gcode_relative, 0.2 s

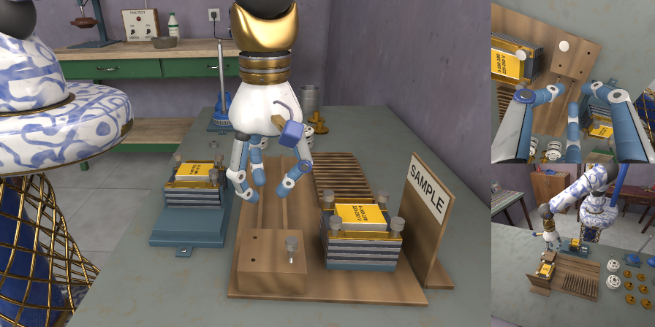R 528 -200 119, -1 1 -100, -98 20 1, 30, tips 0 -23 146, 20 11 147, -20 12 146. Base. Camera 541 -579 355, -9 88 -47, 100 8 -3

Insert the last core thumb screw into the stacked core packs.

G91 G1 X20.7 Y-33.5 Z-4.0 A0.0 B-0.2 C1.6 S30.8
